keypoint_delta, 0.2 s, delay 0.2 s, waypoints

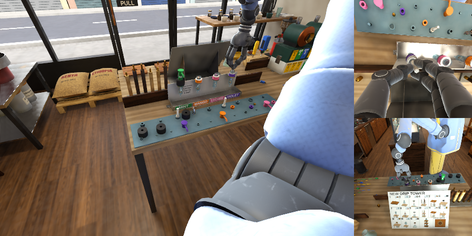R 329 382 896, -9 99 -6, -94 -10 -33, 0, tips 0 -9 175, 15 10 177, -15 4 175. Base. Camera 1373, 0 66 75, 100 0 0

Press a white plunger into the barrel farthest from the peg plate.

R500511501499500500499500500t500515494i500488496m500493497 B500500500
